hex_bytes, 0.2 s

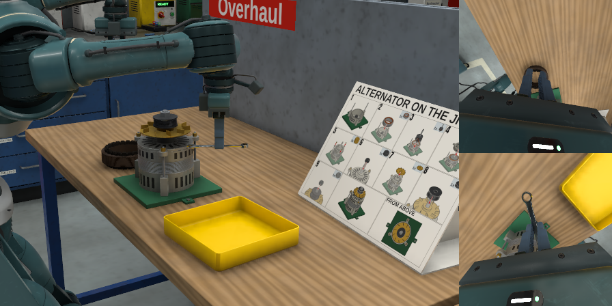R -20 408 1325, 0 100 0, 0 0 -100, 9. L -315 290 1719, -1 100 -1, 100 1 3, 14. Base. Camera 547, 0 31 95, 100 -1 0

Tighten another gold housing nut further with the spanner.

6C281C80580E7F481BFFF800800800800800800DF8800800800
